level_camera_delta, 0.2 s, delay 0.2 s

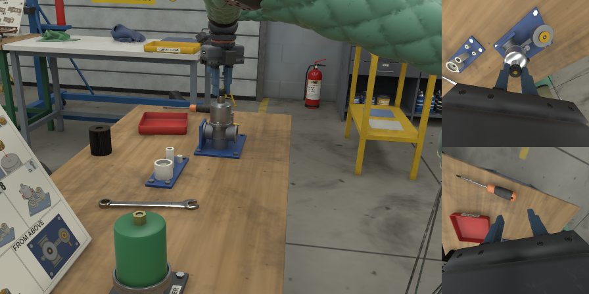R -5 306 1546, 0 100 0, 92 0 39, 50. L 8 293 1187, -1 100 0, 86 1 51, 24. Camera 467, 1 36 93, 100 -2 0

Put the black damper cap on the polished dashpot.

R500500500 L500501500499605500476
